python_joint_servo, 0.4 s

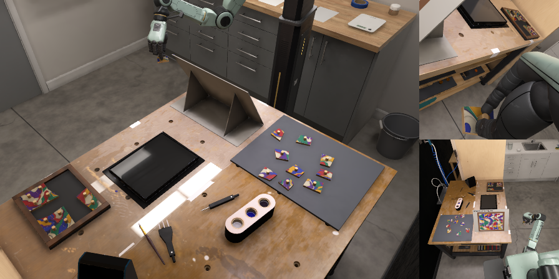R joints -54 32 88 29 -95 -45, 357 565 144, 0 0 -100, -30 95 0, 2, tips 20 39 148, 22 67 150, 8 53 87, -13 49 77. Torso joints 705. Base. Camera -673 1720 1027, 39 -61 -69, -84 -54 0
arm.servo_j([-0.937, 0.560, 1.536, 0.512, -1.662, -0.782])
arm.gripper.move(0.002)
arm.move_thumb(0.020, 0.039, 0.148)
arm.move_index(0.022, 0.067, 0.150)
arm.move_middle(0.008, 0.053, 0.087)
arm.move_ring(-0.013, 0.049, 0.077)
torso.move(0.705)
base.move(0.000, 0.000, 0.000)

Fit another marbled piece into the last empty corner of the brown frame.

arm.servo_j([-0.937, 0.561, 1.531, 0.513, -1.660, -0.782])
arm.gripper.move(0.000)
arm.move_thumb(0.020, 0.040, 0.149)
arm.move_index(0.022, 0.065, 0.150)
base.move(0.085, 0.005, 0.125)
